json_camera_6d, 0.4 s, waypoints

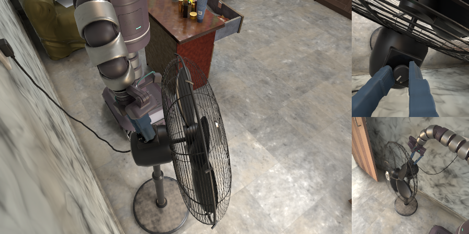R -87 56 740, 23 67 70, 66 42 -62, 33. Camera 1540, 1 -58 -81
{"arm": {"position": [-0.087, 0.056, 0.740], "rotation": [0.714, -0.609, 0.345, 0.660, 0.424, -0.620], "gripper": 0.033}}

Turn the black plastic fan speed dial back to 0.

{"arm": {"position": [-0.083, 0.052, 0.744], "rotation": [0.290, -0.760, 0.581, 0.928, 0.073, -0.366], "gripper": 0.026}}
